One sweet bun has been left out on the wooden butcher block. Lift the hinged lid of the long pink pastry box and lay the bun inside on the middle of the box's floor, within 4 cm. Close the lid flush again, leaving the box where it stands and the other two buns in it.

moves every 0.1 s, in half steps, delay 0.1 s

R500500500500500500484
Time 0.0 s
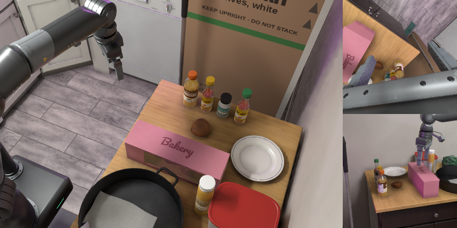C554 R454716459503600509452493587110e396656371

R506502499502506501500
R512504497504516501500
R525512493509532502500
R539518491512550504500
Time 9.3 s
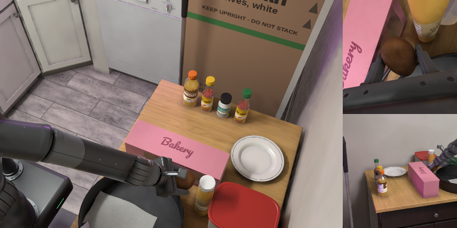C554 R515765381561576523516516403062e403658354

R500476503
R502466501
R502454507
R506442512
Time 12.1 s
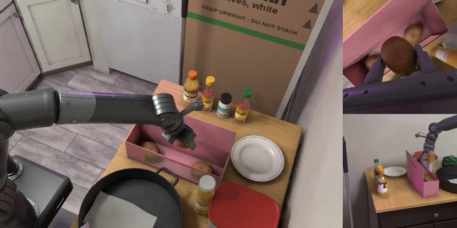C554 R513742405527594518574492433061e407659365

R478518509488468516500
R477522511489468519500
R482522511490472517500
R486522509493480512500
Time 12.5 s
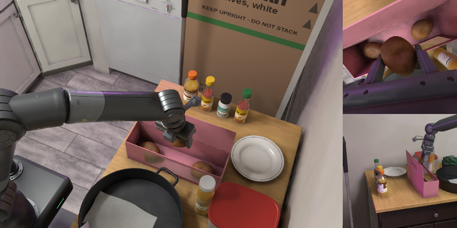C554 R509746407511598515588497453061e413661366

R491516506497488508500
hold
R499502502499500502500
hold
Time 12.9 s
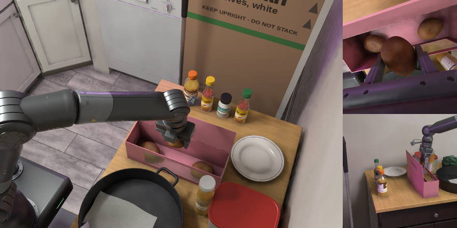C554 R507749408506599513592500460061e415662366

hold
R500518503
R502540507500498500500
R504564508
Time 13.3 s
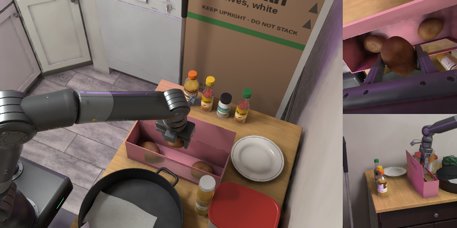C554 R507752408506599513591500459061e416663367

R502576507500498500500
R499584504
R499586502
R500578500
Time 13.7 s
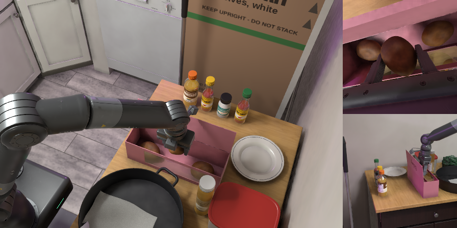C554 R508767410505599513592500461061e423667367

R500568500
R498552499
R498540499
R500528500
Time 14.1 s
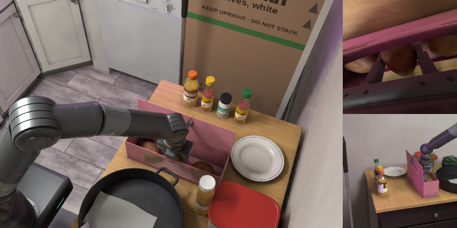C554 R508780410505599513592500460061e428670368

R500520500500500500524
R500510500
R500502500
hold
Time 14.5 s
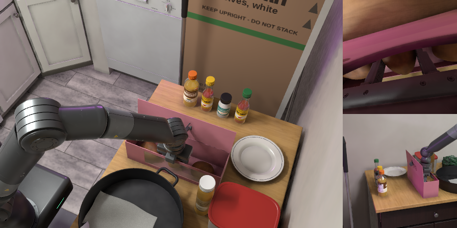C554 R508784410505599513592500460062e429671368

hold
hold
hold
hold
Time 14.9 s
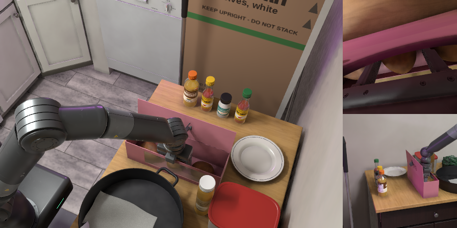C554 R508784410505599513592500460085e429671368

R500482500
R500460500
R501432498
R500412500
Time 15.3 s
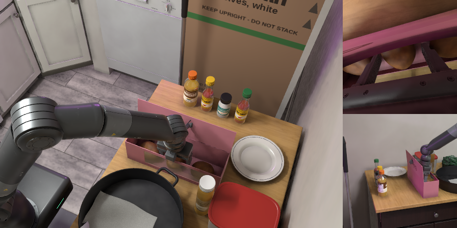C554 R508777410505599513592500460085e426669368

R504394505504500498500
R506386512507500498500
R511384518514500495500
R514384528520500493500
